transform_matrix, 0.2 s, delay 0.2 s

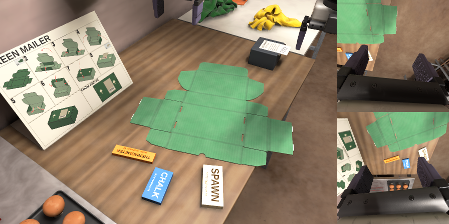R 448 -12 1171, 0 0 -100, 0 100 0, 94. L 377 345 1123, 0 0 -100, 0 100 0, 94. Base. Camera 1080 266 1476, -65 -32 -69, -43 90 -1
right matrix: -1.000 0.000 0.000 0.448 0.000 1.000 -0.001 -0.012 0.000 -0.001 -1.000 1.171; gripper: 0.094
left matrix: -1.000 0.000 0.000 0.377 0.000 1.000 -0.002 0.345 0.000 -0.002 -1.000 1.123; gripper: 0.094
base: 0.000 0.000 0.000

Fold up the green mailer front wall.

right matrix: -1.000 0.000 0.000 0.449 0.000 1.000 0.000 -0.012 0.000 0.000 -1.000 1.172
left matrix: -1.000 0.000 0.000 0.378 0.000 1.000 0.000 0.346 0.000 0.000 -1.000 1.124
base: 0.056 -0.009 0.224
